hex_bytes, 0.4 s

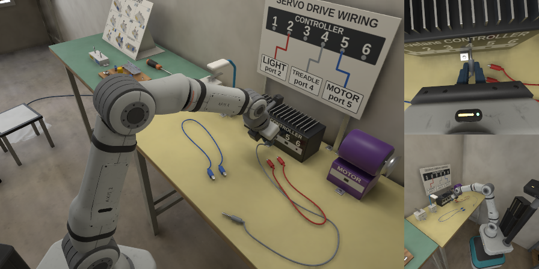R 215 628 737, 39 87 31, 63 0 -78, 13. Base. Camera 681, -1 63 78, 100 1 0

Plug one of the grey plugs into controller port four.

8FA80488E800800800FFF800800800
